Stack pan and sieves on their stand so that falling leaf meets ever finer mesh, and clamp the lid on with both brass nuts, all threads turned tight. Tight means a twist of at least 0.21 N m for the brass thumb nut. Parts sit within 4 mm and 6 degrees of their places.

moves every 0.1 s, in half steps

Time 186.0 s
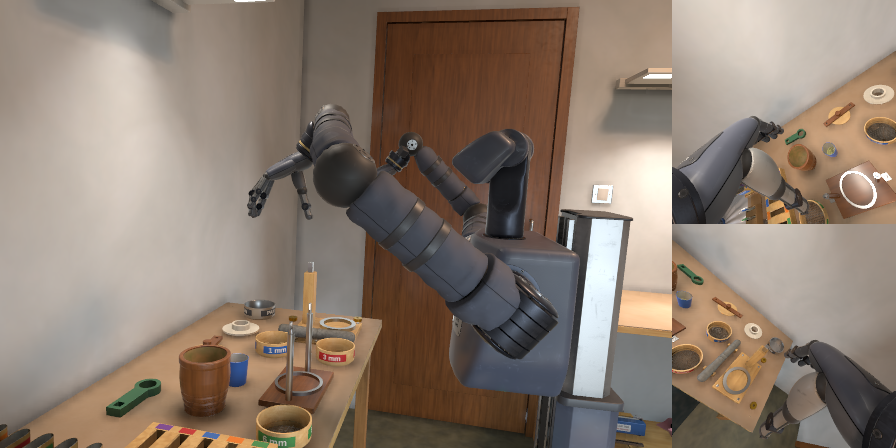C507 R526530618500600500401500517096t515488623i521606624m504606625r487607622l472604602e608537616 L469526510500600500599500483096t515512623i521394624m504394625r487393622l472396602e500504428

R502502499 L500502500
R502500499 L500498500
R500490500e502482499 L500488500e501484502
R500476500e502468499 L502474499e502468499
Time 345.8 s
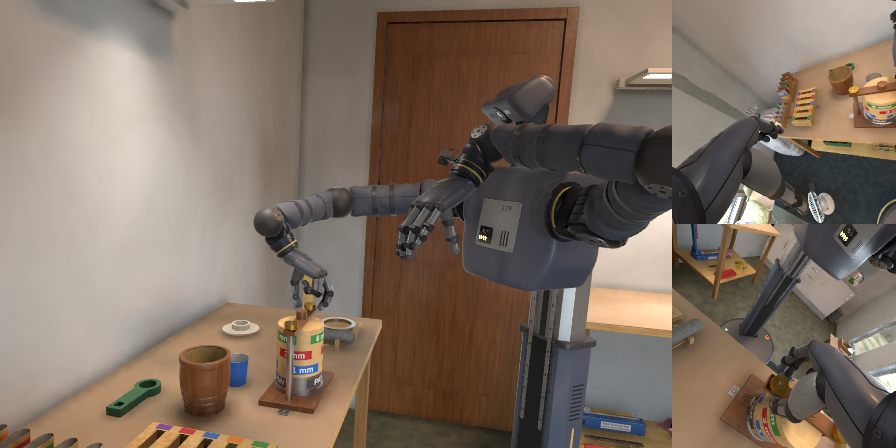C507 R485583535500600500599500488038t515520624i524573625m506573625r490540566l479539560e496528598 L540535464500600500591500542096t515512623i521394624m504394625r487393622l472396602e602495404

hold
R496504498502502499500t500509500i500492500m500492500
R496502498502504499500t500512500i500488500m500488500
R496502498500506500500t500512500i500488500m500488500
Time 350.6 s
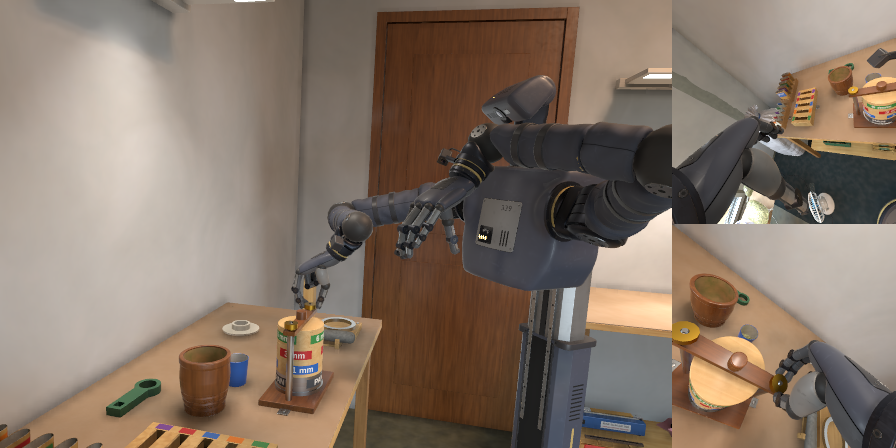C507 R485583535500600500405500530020t512528624i524564625m506562624r490543556l478542551e501539607 L540535465500600500591500542096t515512623i521394624m504394625r487393622l472396602e602494404

Rt515532486
hold
hold
Rt512523492i498488496m500493497
Rt504507499i499496499m500498499e497486507
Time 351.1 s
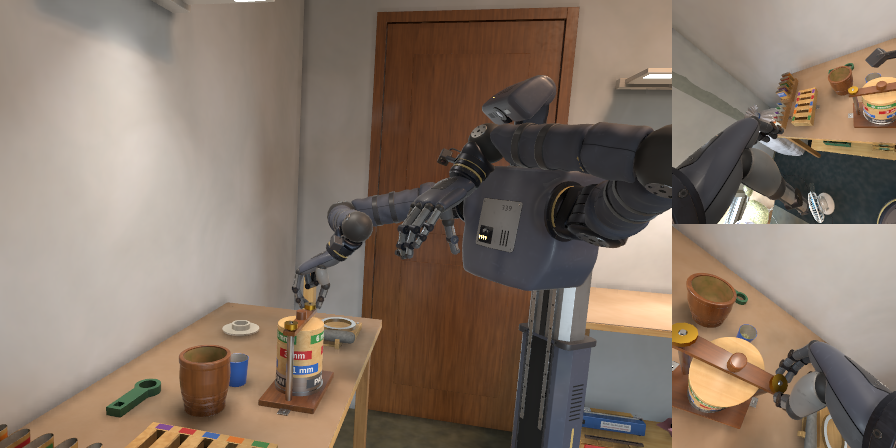C507 R485583535500600501405500531020t511529624i524565625m505562624r490543556l478542551e500539606 L540535465500600500591500542096t515512623i521394624m504394625r487393622l472396602e602494404

Rt500499500i500501500m500501500
R496500493t500498500i500502500m500502500e496480505
Rt502497500i500504500m500503500
R497500495t502496500i500505500m500504500
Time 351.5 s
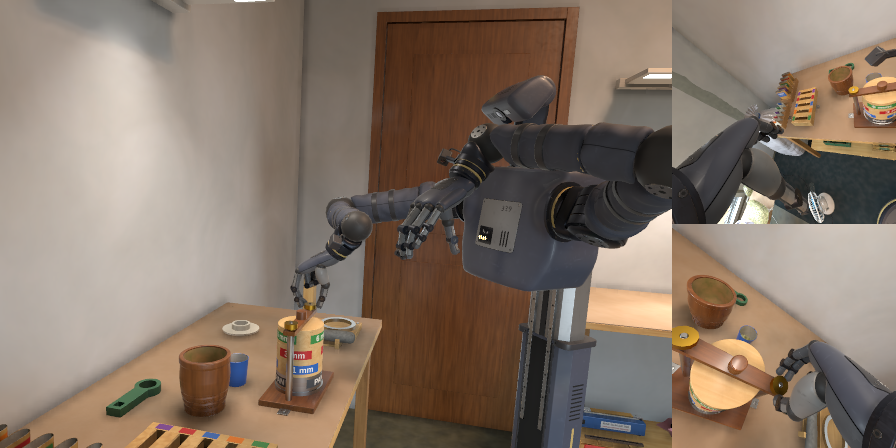C507 R485583534500600500405500532027t511524624i524568625m505566624r490543556l478542551e499536606 L540535464500600500591500542096t515512623i521394624m504394625r487393622l472396602e602495404

R498486497t504488500i500513500m500515501r500498504l500499501e497476507
R499466498t503481500i500520500m501524501r500499504l500498505e493454509
R504444502499496498500t503482500i500517500m501520501r500498507l500498504e495432515
R510430505499490498500t501489500l501499506e499412522
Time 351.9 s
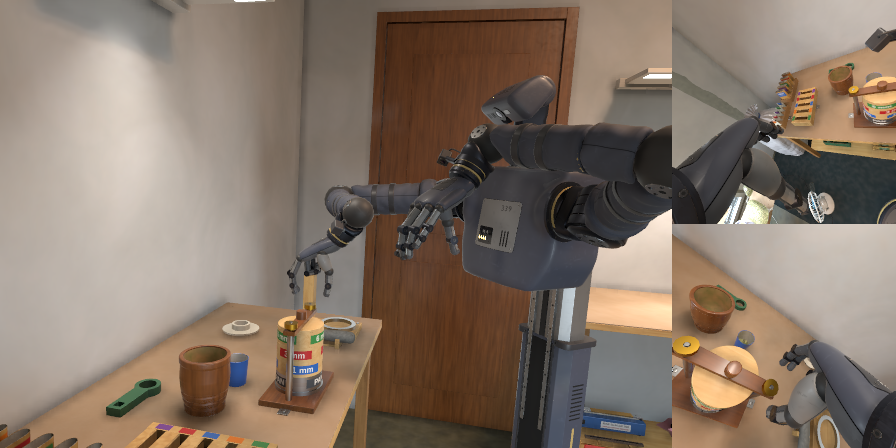C507 R485573535500600500404500529066t514506624i524587625m506588625r490541562l478540555e498527606 L540535464500600500591500542096t515512623i521394624m504394625r487393622l472396602e602495404

R522434510500482500500t501496500i500504500r500499505e509410530
R533448515502474499500r500500502l501500504e515434540
R535460516502472499500r500500502l500500502
R532468514500472500500
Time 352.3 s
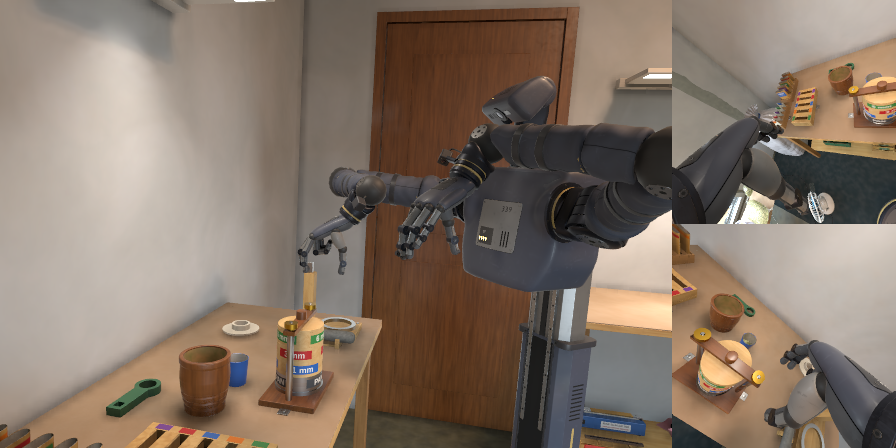C507 R493561538499600500401499511070t515504624i524589625m506589625r490540565l479539559e500513613 L540535464500600500591500542096t515512623i521394624m504394625r487393622l472396602e603495404

R522478510499480498500
R513486506501488497500
R505494501502494499500
R499500498500498500500
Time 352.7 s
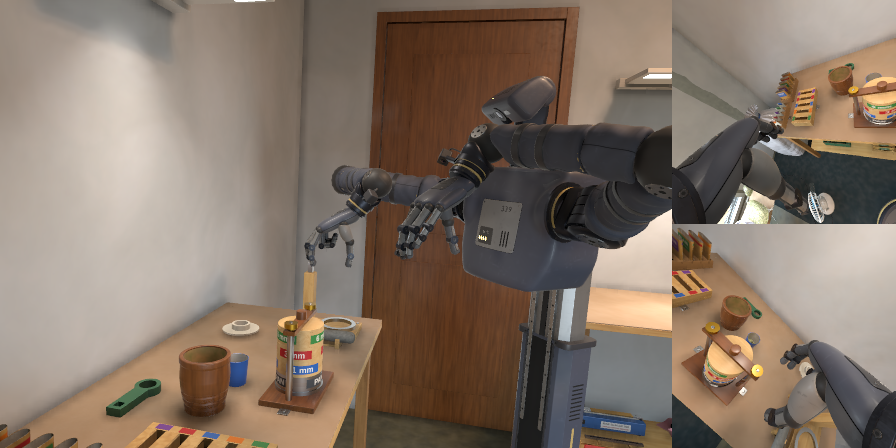C507 R496558540500600500400500502070t515504624i524589625m506589625r490540566l478539559e502512617 L540535464500600500591500542096t515512623i521394624m504394625r487393622l472396602e602495404

hold
hold
hold
hold
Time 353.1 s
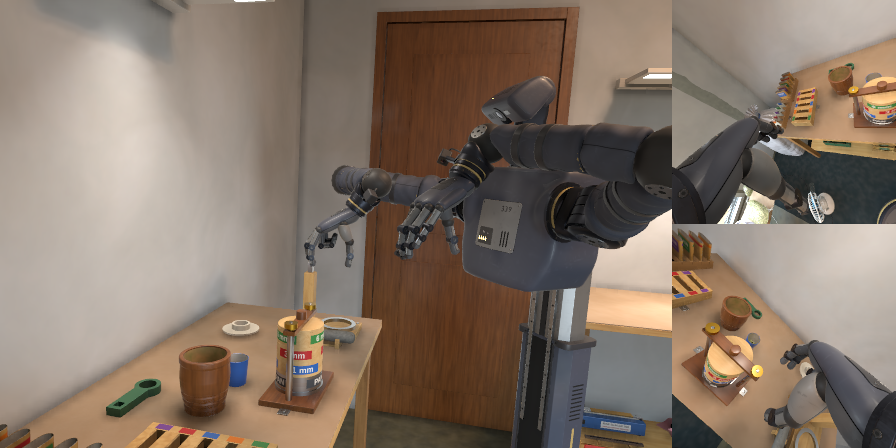C507 R496558540500600500400500502070t515504624i524589625m506589625r490540566l478539559e502512617 L540535464500600500591500542096t515512623i521394624m504394625r487393622l472396602e602495404

hold
hold
hold
hold
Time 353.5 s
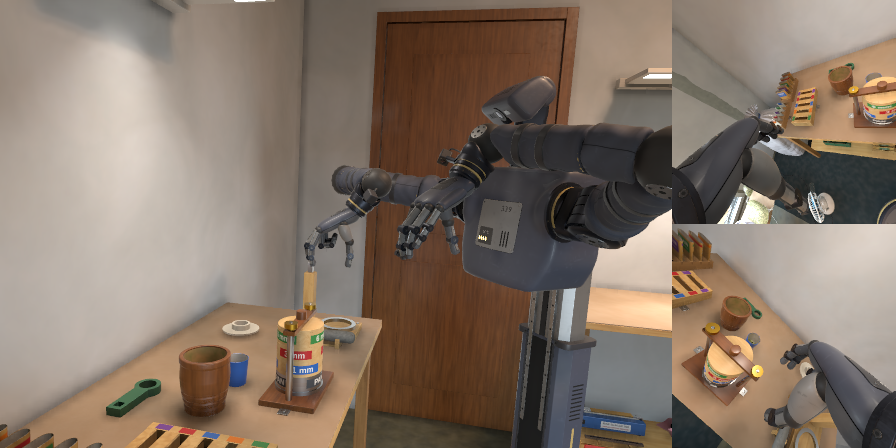C507 R496558540500600500400500502070t515504624i524589625m506589625r490540566l478539559e502512617 L540535464500600500591500542096t515512623i521394624m504394625r487393622l472396602e602495404

done
